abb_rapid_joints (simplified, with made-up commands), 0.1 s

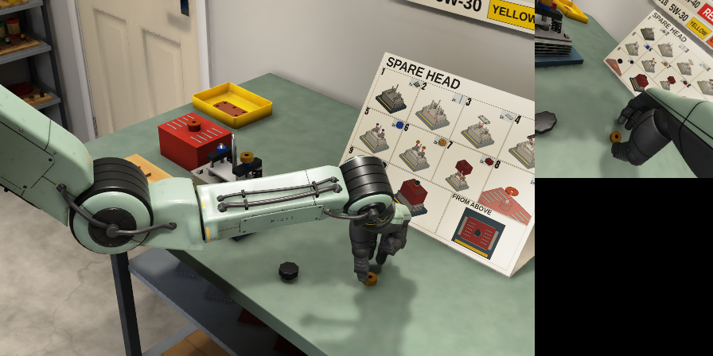R joints 40 36 57 29 -69 -54, 664 -359 49, 0 0 -100, 99 15 0, 36, tips 19 28 149, 31 84 150, 8 84 150, -14 48 79. Torso joints 752. Base. Camera -167 -759 785, 68 51 -53, 59 -80 0
MoveAbsJ [40.4,35.8,57.0,29.0,-69.1,-53.6], v10, fine, tool0;
g_MoveTo 36.4;
Set_thumb [19.5,28.2,148.5];
Set_index [30.7,83.9,149.7];
Set_middle [8.0,83.6,149.9];
Set_ring [-13.6,48.1,79.3];
Set_torso [752.1];
Set_base [0.0,0.0,0.0];

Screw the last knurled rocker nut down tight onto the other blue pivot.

MoveAbsJ [40.4,35.8,56.8,29.0,-69.0,-53.6], v10, fine, tool0;
Set_thumb [19.6,28.2,148.5];
Set_index [30.7,84.0,149.7];
Set_ring [-13.6,48.1,79.1];
